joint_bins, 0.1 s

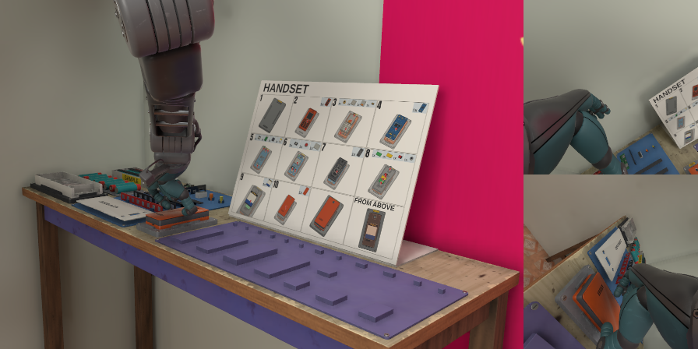R joints -18 51 -47 116 20 -19 -47, 258 -131 25, 51 0 -86, -1 100 0, 30, tips 16 17 107, 16 79 109, 6 44 68, -10 41 61. L joints 102 20 -88 133 68 -101 111, 340 -21 445, 0 0 -100, -100 0 0, 96, tips 15 12 123, 21 -106 124, 4 -106 125, -13 -107 122. Torso joints 561. Base. Camera -343 -997 296, 68 71 -18, 73 -69 2

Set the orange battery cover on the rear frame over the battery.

128 128 128 128 128 128 128 92 128 128 128 128 127 127 128 128 130 128 127 130 128 128 128 128 128 128 128 255 128 128 128 128 128 128 128 128 128 128 128 128 128 128 128 128
